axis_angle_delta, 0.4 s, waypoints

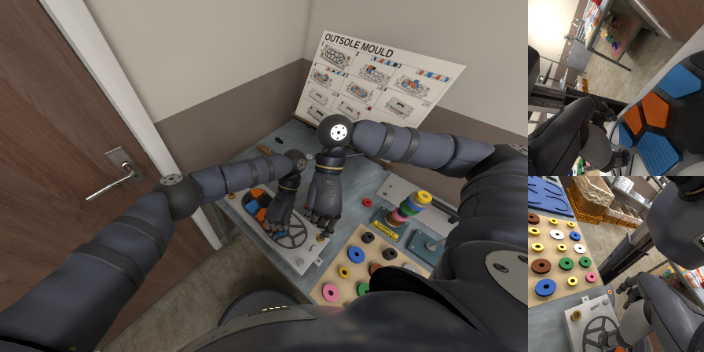R 287 -217 185, 0 0 -100, -93 37 0, 49, tips 15 3 125, 15 91 125, 7 43 74, -10 40 66, -22 39 59. L 336 -128 58, -30 -19 -93, 56 -83 -1, 36, tips 14 -12 124, 15 -82 125, 6 -44 65, -10 -42 57, -22 -41 52. Base. Head -14 52. Camera 123 -19 630, 60 -15 -79, -25 -97 0

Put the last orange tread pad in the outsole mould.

right position: 7.3 -2.7 0.1; rotation: 0.00 -0.01 -1.00 28.9; gripper: 5.0; thumb: 0.0 0.0 0.0; index: 0.0 -0.1 0.0; middle: 0.0 0.1 0.0; ring: 0.0 0.0 0.0; little: 0.0 -0.1 0.0
left position: 3.8 -1.5 1.3; rotation: 0.01 0.02 1.00 19.5; gripper: 3.8; thumb: 0.1 0.2 0.0; index: 0.0 -0.1 0.0; middle: 0.0 0.1 0.8; ring: 0.1 0.3 0.6; little: 0.0 0.1 0.5
base: 0.0 0.0 0.0
head: 0.1 0.0
